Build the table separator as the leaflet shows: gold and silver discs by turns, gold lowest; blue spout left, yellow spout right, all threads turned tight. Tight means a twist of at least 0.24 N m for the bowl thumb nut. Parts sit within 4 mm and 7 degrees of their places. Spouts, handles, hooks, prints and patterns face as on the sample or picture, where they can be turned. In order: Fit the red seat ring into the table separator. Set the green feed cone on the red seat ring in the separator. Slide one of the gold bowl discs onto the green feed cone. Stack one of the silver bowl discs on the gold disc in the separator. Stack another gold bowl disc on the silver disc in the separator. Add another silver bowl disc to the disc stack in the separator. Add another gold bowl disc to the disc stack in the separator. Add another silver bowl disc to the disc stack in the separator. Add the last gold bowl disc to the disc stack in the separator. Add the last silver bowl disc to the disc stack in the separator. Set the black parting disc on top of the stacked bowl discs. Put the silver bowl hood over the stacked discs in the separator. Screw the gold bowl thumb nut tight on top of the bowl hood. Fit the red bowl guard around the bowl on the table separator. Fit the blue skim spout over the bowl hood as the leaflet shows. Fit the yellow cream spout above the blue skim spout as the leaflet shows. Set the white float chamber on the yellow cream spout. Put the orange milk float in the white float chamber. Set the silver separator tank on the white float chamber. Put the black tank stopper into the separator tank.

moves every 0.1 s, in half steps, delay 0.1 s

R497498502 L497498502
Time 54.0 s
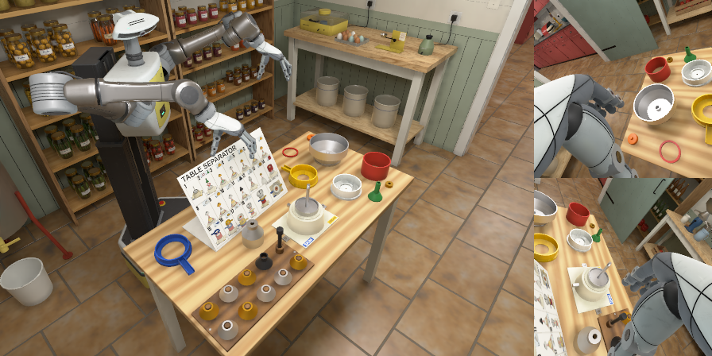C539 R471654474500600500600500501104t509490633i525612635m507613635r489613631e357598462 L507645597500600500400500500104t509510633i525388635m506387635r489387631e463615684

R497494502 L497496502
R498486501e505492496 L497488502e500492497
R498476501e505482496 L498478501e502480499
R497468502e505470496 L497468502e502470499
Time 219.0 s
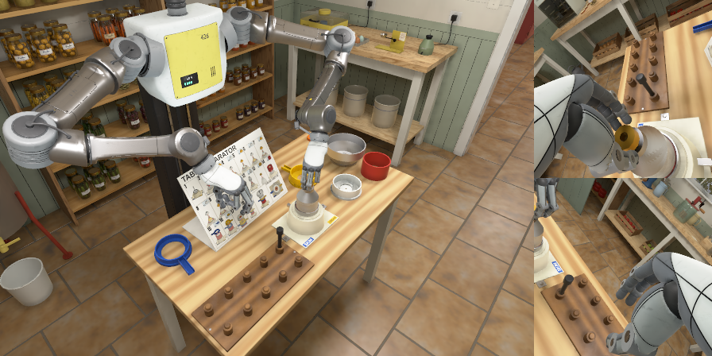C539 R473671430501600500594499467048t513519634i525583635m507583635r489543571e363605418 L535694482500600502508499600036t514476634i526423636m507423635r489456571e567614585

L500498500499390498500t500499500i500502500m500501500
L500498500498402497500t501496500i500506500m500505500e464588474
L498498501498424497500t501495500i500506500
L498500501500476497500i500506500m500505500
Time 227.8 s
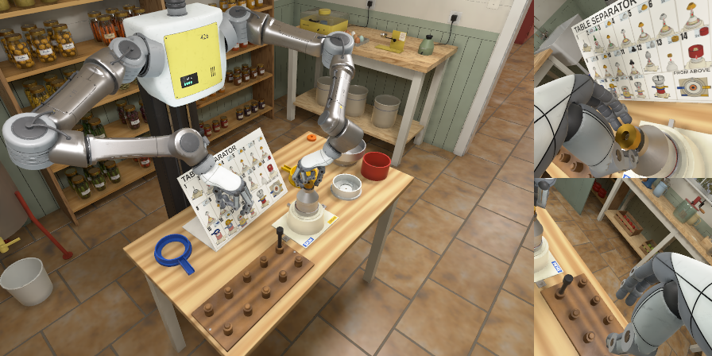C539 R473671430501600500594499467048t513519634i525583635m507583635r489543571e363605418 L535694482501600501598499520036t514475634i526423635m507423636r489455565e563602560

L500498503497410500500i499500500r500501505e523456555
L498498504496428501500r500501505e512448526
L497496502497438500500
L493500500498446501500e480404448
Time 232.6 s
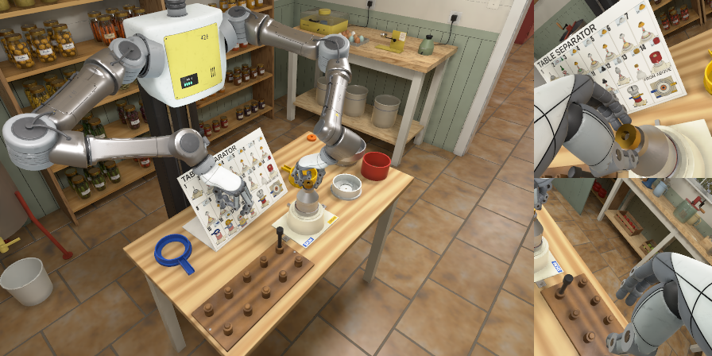C539 R473671430501600500594499467048t513519634i525583635m507583635r489543571e363605418 L535694482501600501598499479036t514476634i525425635m507423636r489453560e558601548

L501498504497400502500m500499499r500502506
L501498504498400501500t500499500i501499500r500503507e531464567
L499498506498404501500r500502507
L497496502497414500500r500501505e506428515
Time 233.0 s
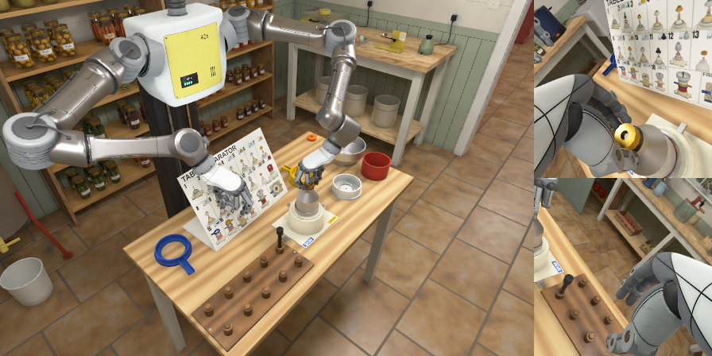C539 R473671430501600500594499467048t513519634i525583635m507583635r489543571e363605418 L535694482500600501586499551037t514476634i526424635m507422635r489456568e565592562

L494498502497424500500m500501500e483400466
L491498501498432501500t501496500i500503500m499503500r500500502
L495498504498438501500t501495500i500504500m499505500e419384381
L502496503t500499500i500504500m500505500
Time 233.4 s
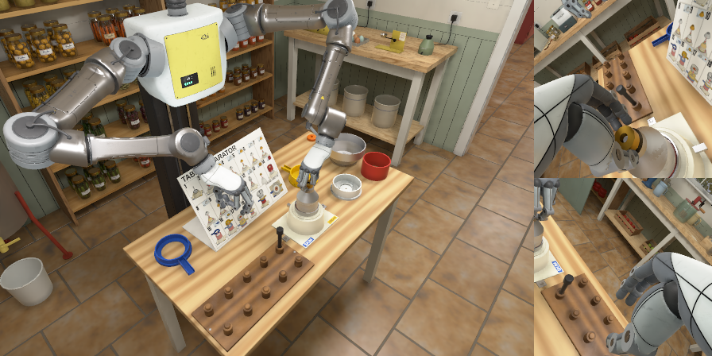C539 R473671430501600500594499467048t513519634i525583635m507583635r489543571e363606418 L534695482498600501549500587033t514475635i526426635m507425635r489457571e555568546

L500496503499516498500i500505500m500505500
L498500504499552498500i500504500m500505500e576608608
L510500507498562497500t501492499i499500500m500500499
L511496505499564498500t501487498i499501499m500501499r500500498e535626573
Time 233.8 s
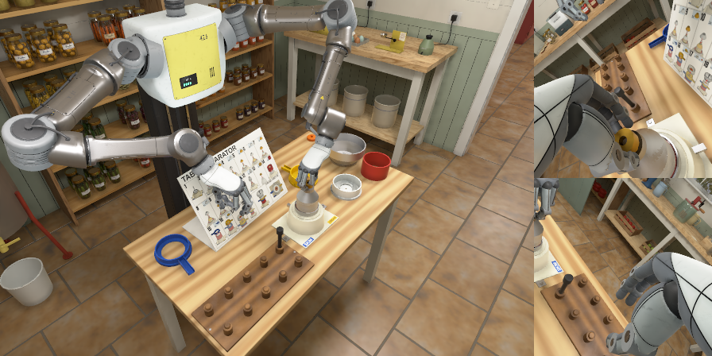C539 R474671430501600500595499467048t513519634i525583635m507583635r489543571e363606418 L534694482500600500570500572029t514475635i526430635m507430635r489457571e564583560

L505496504500572500500t501485497i499504499m500504498r500500497e508600521
L497498502500588500500t501486497i499508498m500507498r500500497
L494498502501600502500t501488497i499510498m500509497r500500497e472560441
L497498502501602502500t501488497r500500497
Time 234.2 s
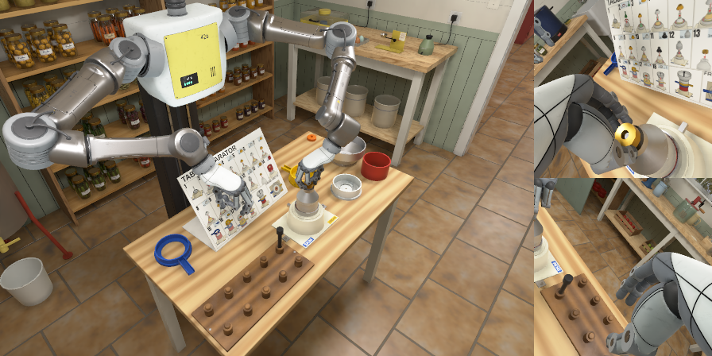C539 R473671429501600500594499467048t513519634i525583635m507583635r489543571e363605418 L535694482501600500599499517026t515470634i526427636m507428635r489457568e563600558

L498498504501604502500t501487497r500500497e454526412
L498498504500604500500t501487497m500507498r500499497
L498498504502602499500t501487497i499508498r500499497e447510417
L498498504502602499500t501487497r500499497
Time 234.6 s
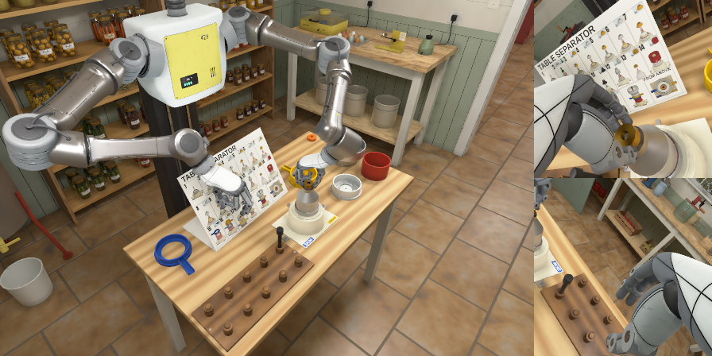C539 R473671429501600500594499467048t513519634i525583635m507583635r489543571e363605418 L535694482499600499583500444026t515470634i526428636m507428635r489456564e554604542

L499498506502602499500t501487496m500507497r500499497e452494434
L499498506500600497500t501488497i499507498m500506498
L501498504500600497500t500489497i499506498m500505498r500499498e468484459
L501498504502602499500t501487497r500498499
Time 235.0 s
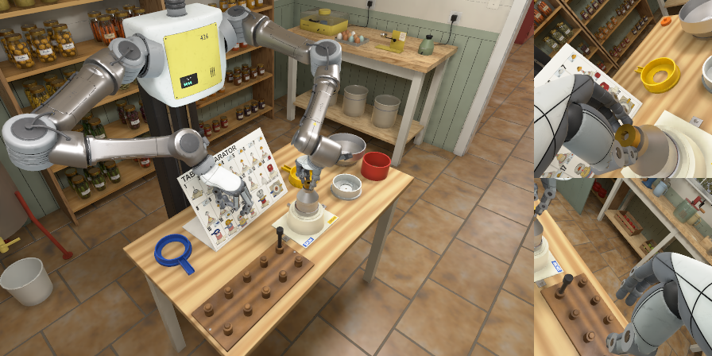C539 R473671430501600500594499467048t513519634i525583635m507583635r489543571e363605418 L535694482500600500520500402026t515471634i526428635m507429635r489455561e547602531

L501498504502594499500t501486496i499507498m500506497r500499499
L501498504500576500500t501485496e493484490
L502498503499540498500t500492498i499504499m500503499
L502498503499490498500t500499500i500501500m500500501
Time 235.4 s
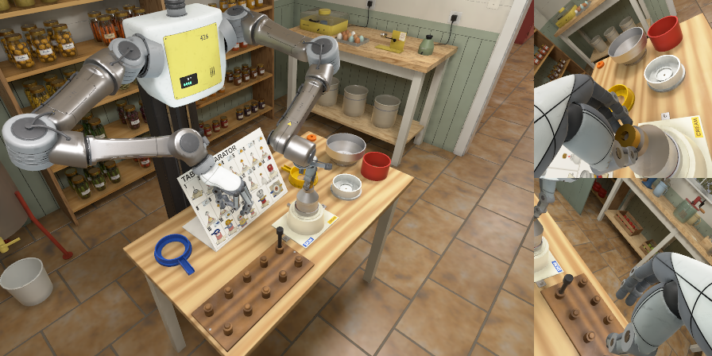C539 R473671430501600500594499467048t513519634i525583635m507583635r489543571e363605418 L535694482500600500466500406027t515471634i526428635m507429635r489453560e545599529

L501498502500444500500t500501500i500499500m500499500
L500498503500414500500i500499500m500499500
L500498503500400500500t500501500i500498500e507518513
L500500503498396501500m500499500
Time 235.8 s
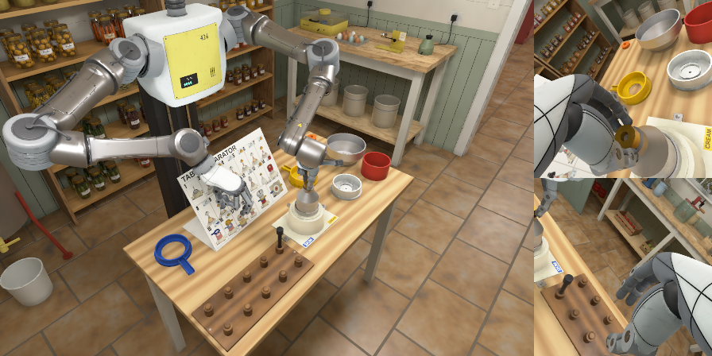C539 R473671430501600500595499467048t513519634i525583635m507583635r489543571e363606418 L535694482501600501520500402030t515473634i526427635m507426636r489453560e546602531

L498498504498396501500t500503500i500497500m500497500e524512530
L498498504498396501500
L500498503498396501500r500501501e539506554
L500498503500396503500i500499500m500499500r500502505
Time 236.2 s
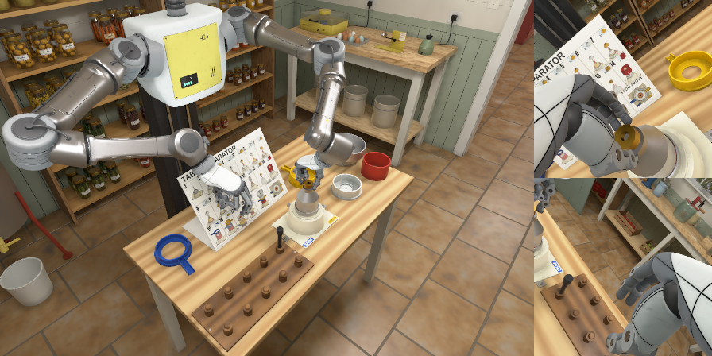C539 R473671430501600500594499467048t513519634i525583635m507583635r489543571e363606418 L535695482501600500583499444036t514476634i526424635m507424636r489454560e553603540

L500498503500396503500r500501506e543490573
L500498503498396501500r500500507
L500496503497398500500r500501506e539474578
L498496504497396502500e532460568
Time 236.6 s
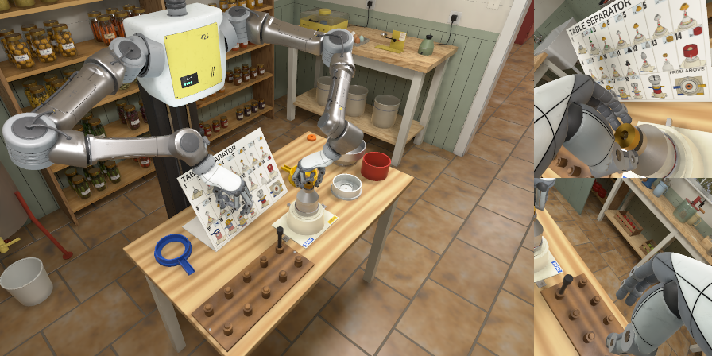C539 R473671430501600500594499467048t513519634i525583635m507583635r489543571e363605418 L535695482502600501599498516037t514476634i526424635m507423636r489455568e562599556

L500496503497402502500r500501503
L498496501497414502500e506432515
L494498499497424502500
L493498500498430501500t501496500i500503500m500504499
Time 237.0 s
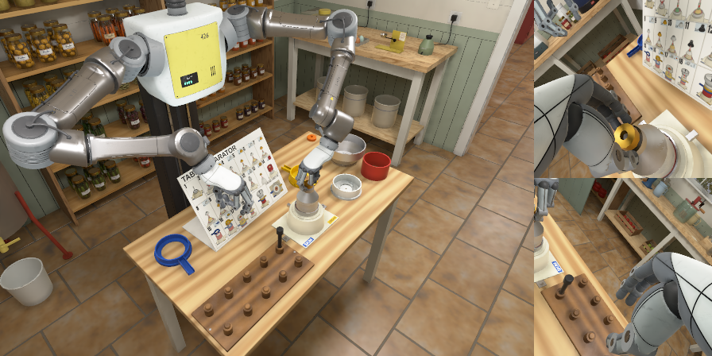C539 R473671430501600500594499467048t513519634i525583635m507583635r489543571e363605418 L535695482500600501569499573037t514476634i526424635m507423636r489456571e563582559

L494496502498436501500t501495500i500505500m500506499e416380373
L501492502t501495500
L498496501499514498500t500499500i500505500m500505500
L500498503499548498500t500496499i500501500m500501500e578606614
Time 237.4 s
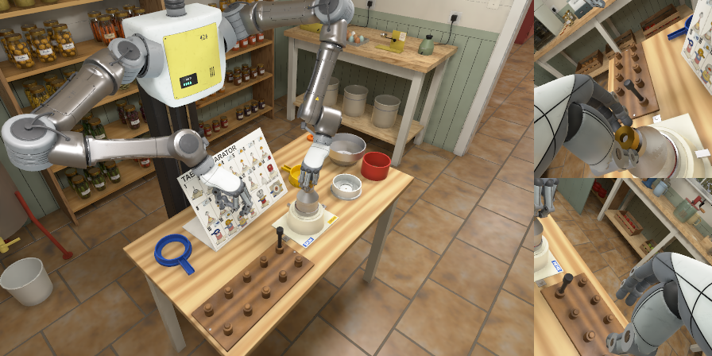C539 R473672429501600500594499467048t513519634i525583635m507583635r489543571e363605418 L533695482500600501552499586032t514477635i526429635m507429635r489456571e556569547

L511498505499558498500t501489498i499502499m500502499r500500498e570638614
Re504502499 L512496503497560500500t502483496i499504498m500503498r500500497e539632578
L501496502500566503500t501487497i499507498m500507497r500500497e511606529
L498498501501582502500t500489498i499509498m500509497r500500497
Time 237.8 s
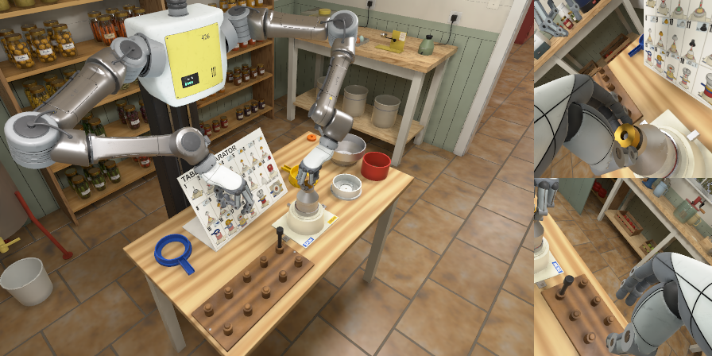C539 R474671430501600500594499467048t513519634i525583635m507583635r489543571e363605418 L535695482501600500585499553027t515470633i526427635m507428635r489456568e565594564

L498498501500596500500t500490498r500500497e476566450
L498496501500602503500t500489498r500500497
L500496503501602502500t500489497r500499497e456532411
L500498503500602500500t500489497r500499497
